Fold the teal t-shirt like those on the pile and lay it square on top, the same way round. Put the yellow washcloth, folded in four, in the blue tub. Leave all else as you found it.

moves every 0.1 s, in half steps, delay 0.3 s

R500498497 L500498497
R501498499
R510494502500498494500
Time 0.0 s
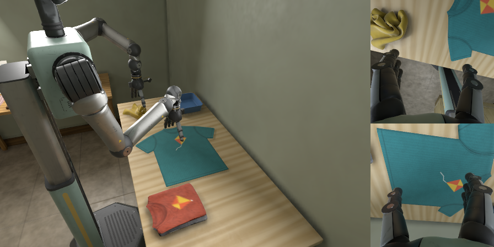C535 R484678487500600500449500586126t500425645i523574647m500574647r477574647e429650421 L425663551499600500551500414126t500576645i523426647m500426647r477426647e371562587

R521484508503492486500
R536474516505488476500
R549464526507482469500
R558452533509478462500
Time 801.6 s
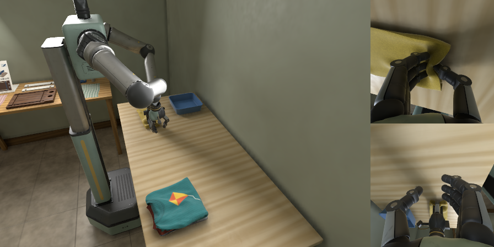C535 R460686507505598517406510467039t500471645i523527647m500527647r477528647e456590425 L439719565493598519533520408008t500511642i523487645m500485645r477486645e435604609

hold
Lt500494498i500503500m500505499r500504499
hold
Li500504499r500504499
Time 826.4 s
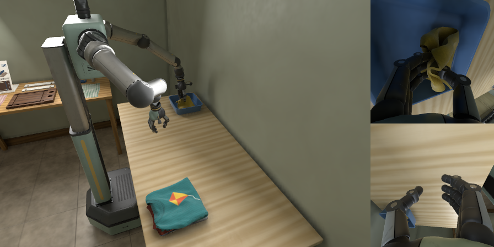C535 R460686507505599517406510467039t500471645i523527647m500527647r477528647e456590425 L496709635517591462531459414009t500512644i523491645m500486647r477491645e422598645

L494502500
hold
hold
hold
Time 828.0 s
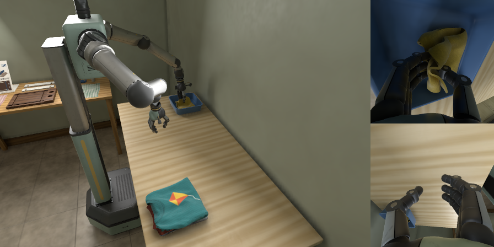C535 R460686507505599517406510467039t500471645i523527647m500527647r477528647e456590425 L495711638515594469532466412014t500515645i523486647m500484647r477486647e423597644

L494494505511500503500t500502500i500499500m500499500r500499500
L494494505513500505500t500503500i500496500m500496500r500496500
L494494505513500505500t500501500i500498500m500498500r500498500
L494496505511500503500t500504500i500495500m500495500r500495500
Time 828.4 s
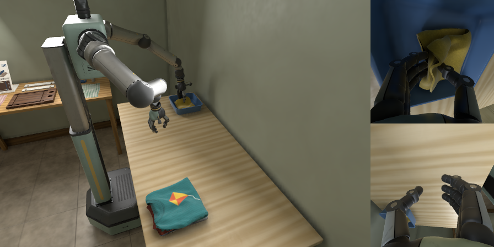C535 R460686507505599517406510467039t500471645i523527647m500527647r477528647e456590425 L495711639512597477534474409022t500521645i523482647m500482647r477482647e425595643

L494494505511500503500t500501500i500499500m500499500r500499500
L494494505510500505500t500504500i500496500m500496500r500496500
L497494506510500505500t500505500i500495500m500495500r500495500
L496496504507500502500
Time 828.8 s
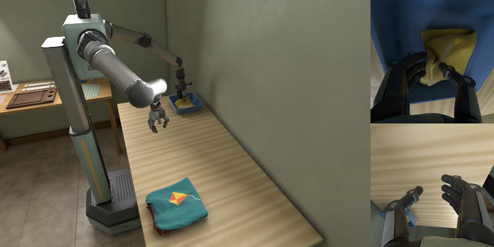C535 R460686507505599517406510467039t500471645i523527647m500527647r477528647e456590425 L494710641509599486534484408028t500524645i523478647m500478647r477478647e426593642

hold
hold
hold
hold
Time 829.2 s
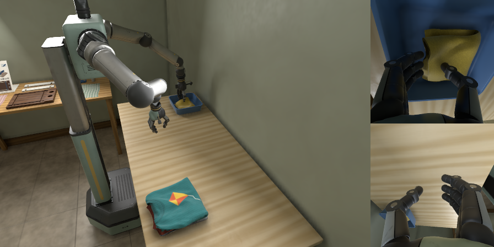C535 R460686507505599517406510467039t500471645i523527647m500527647r477528647e456590425 L494710642507599491535489407036t500528645i523474647m500474647r477474647e427592641

L496494501501500501500
L494488505t500501500i500499500m500499500r500499500
L494482508t500502500i500498500m500498500r500498500
L494482508503500500500t500501500i500499500m500499500r500499500
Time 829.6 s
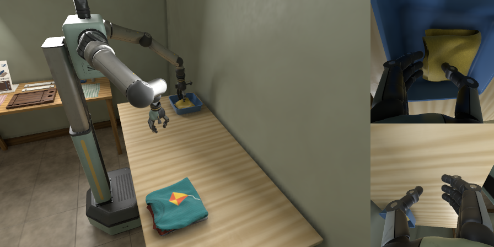C535 R460686507505599517406510467039t500471645i523527647m500527647r477528647e456590425 L493709642507599491535489407037t500528645i523473647m500473647r477473647e427592641

L494480508t500502500i500498500m500498500r500498500
L493478507501502501500t500501500m500499500r500499500
L493476507500502500500t500503500i500497500m500498500r500497500
L494476505499500499500t500501500i500499500m500499500r500499500
